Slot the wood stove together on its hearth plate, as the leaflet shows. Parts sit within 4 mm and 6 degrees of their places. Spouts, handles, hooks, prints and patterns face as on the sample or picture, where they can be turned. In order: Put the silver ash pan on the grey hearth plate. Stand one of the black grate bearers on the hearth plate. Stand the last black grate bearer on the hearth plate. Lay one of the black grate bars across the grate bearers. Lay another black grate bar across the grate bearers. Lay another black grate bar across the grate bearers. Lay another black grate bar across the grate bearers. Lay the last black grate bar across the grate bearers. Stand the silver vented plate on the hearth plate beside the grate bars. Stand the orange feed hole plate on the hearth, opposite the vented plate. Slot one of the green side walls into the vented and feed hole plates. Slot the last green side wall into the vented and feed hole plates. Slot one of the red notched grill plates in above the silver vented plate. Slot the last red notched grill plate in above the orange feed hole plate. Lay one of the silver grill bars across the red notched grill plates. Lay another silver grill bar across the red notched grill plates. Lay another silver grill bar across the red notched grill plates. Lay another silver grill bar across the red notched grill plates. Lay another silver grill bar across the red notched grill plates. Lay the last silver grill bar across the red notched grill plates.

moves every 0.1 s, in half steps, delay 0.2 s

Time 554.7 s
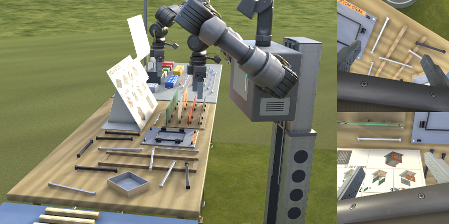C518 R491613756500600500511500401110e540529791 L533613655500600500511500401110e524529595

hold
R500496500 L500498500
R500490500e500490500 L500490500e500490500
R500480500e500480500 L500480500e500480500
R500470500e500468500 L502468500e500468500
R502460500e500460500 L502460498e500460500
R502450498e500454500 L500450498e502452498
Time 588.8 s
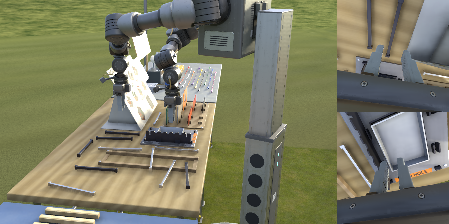C518 R509656699500600500530500595021e516565753 L448648714500600500515500599035e452547662

R544476608500536498500
R544476608500536498500
R544476606500536498500
R544476608502536500500
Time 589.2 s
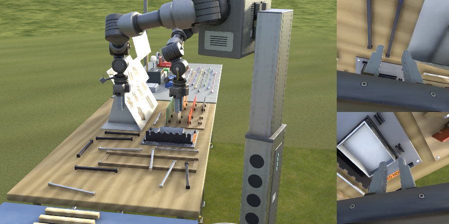C518 R517651721500600499554501584022e520558775 L447648714500600500515500599035e452547662

R544478608502536500503
R544488608500536500500
R544498610500536500504
R546508608500536498500e601484581
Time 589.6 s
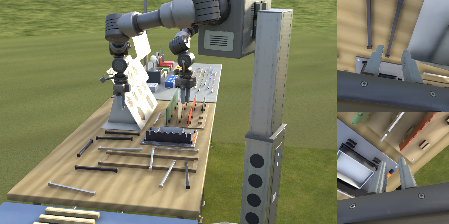C518 R526646743500600500573500568025e533554795 L447648714500600500515500599035e452547662

R544514608500536498500e604484570
R542518608500536500500e608484562
R546518608502536500503e611486556
R546518608502536500500
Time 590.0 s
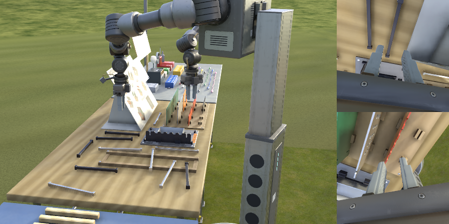C518 R534648765500600499588500548026e554551813 L448648714500600500515500599035e452547662

R544516606500534500500
R544518610500536500500
R544516608500536500500
R544516608502536500500
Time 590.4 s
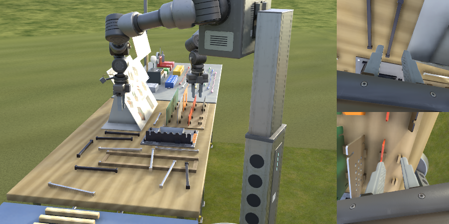C518 R543652787500600500597500525029e576548823 L448648714500600500515500599035e452547662

R542516604502536500503e569486510
R541516598500534500500e554484507
R537514588500530500500
R528510569500522500500
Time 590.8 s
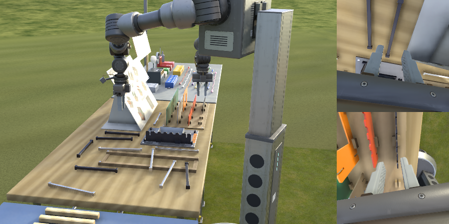C518 R551655808501600500600499499029e593546826 L448648714500600500515500599035e452547662

R519508547502516500500
R509502524
hold
hold
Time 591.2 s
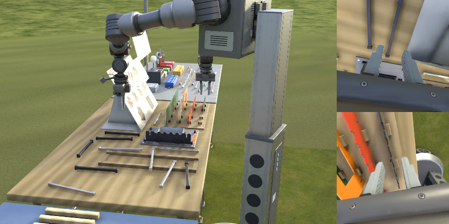C518 R556658821500600500599500485032e599544827 L448648714500600500515500599035e452547662

R500500498
hold
R500508498500500500493
R498520498
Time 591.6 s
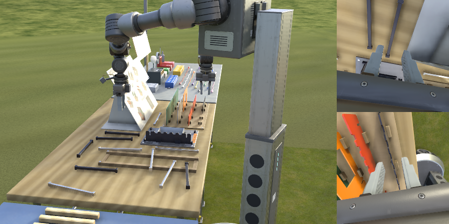C518 R556657821500600500599500484032e600544827 L448648714500600500515500599035e452547662

R498536498500500500487
R498548500
R498548498
R500538500
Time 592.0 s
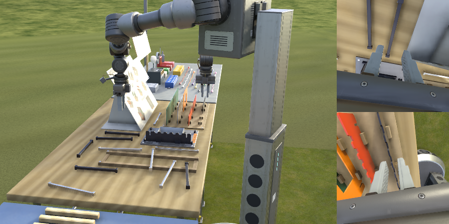C518 R556663821500600500599500484019e598547826 L448648714500600500515500599035e452547662

R500526500
R500520500
R500514500
hold
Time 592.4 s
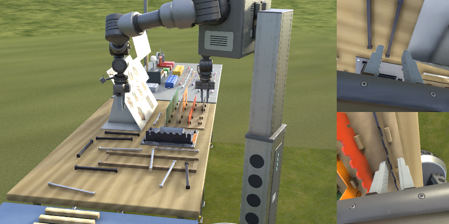C518 R556670821500600500599500484019e595552825 L448648714500600500515500599035e452547662

hold
hold
R500498498500500500481
hold
hold
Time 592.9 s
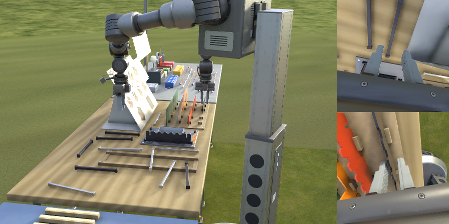C518 R556671821500600500599500484019e594553824 L448648714500600500515500599035e452547662

R500500500
hold
hold
hold
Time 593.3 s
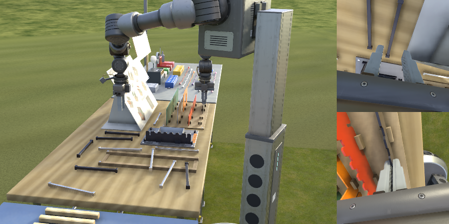C518 R555671821500600500599500485003e594553824 L447648714500600500515500599035e452547662

hold
hold
R506482500
R504462496500500498500
R501442476500490498500
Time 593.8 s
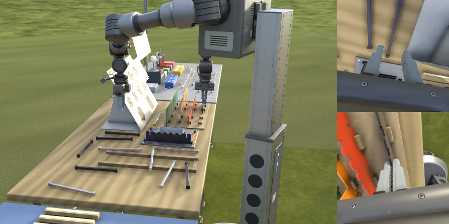C518 R555671821500600500599500485003e594553824 L447648714500600500515500599035e452547662

R493432450500480498500
R484432423500470500500e494466508
R479436409498464500500e480474505
R475444401498460500500e466484502
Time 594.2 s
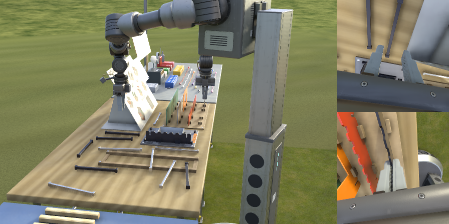C518 R555662817500600500600500491003e597548826 L448648714500600500515500599035e452547662

R473448401498458500500e452490499
R471454403500458500500e436494495
R469456404500458500500e421496490
R467458404500460500500e411498485
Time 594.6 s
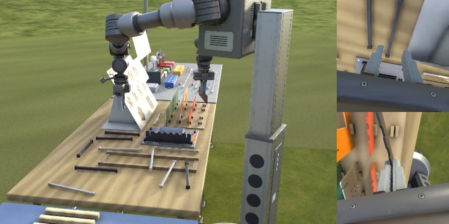C518 R551650798500600500598500518003e591544827 L447648714500600500515500599035e452547662

R465460406498460500500e405498477
R461466408498460500500e396500468
R459474408500458500500e388502460
R455484410500460500500e387508450
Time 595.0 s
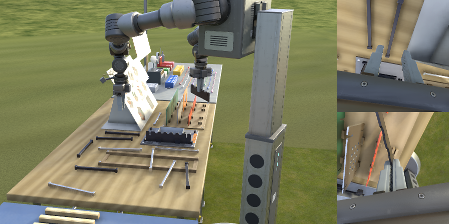C518 R545642779500600500589500545003e574543824 L448648714500600500515500599035e452547662

R453494412500460500500e391510442
R449498413498460500500
R447498415500458500500
R443498415500458500500
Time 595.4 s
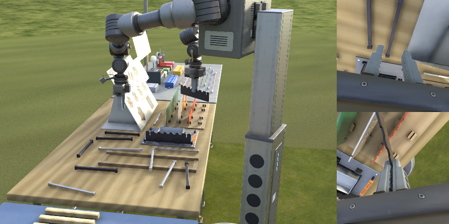C518 R536638761500600500573500568003e552544814 L448648714500600500515500599035e452547662

R443500417500460500500e410492423
R446510421498462500500e419490418
R446526425500462500500e429502418
R450556433500466500500e454538426
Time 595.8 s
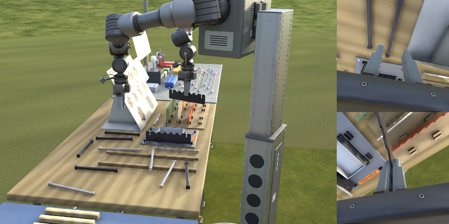C518 R525638744500600500550500586003e533546799 L447648714500600500515500599035e452547662

R455580444500472502500e479568437
R462590456498476502500
R466582464498478502500
R474562471500484500500
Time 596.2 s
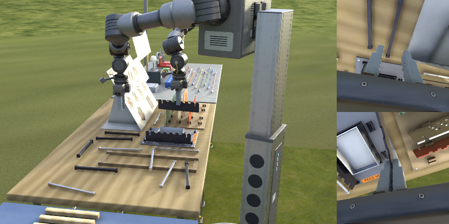C518 R515649730501600500528500596003e523552783 L447648713500600500515500599035e452547662

R483542479500490500500
R491520488
R498506498500498502500
hold
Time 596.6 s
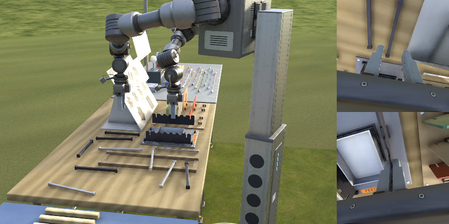C518 R509662723501600500516500599003e522561775 L447648714500600500515500599035e452547662

hold
hold
R500510500
R502522500
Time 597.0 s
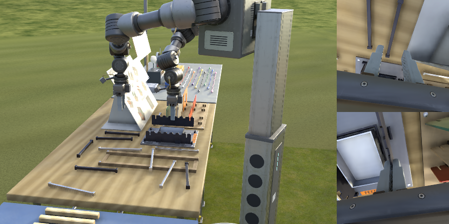C518 R509663723500600500515500599003e522562774 L448648714500600500515500599035e452547662

R502530500
R502528500
R500522500
R502518500
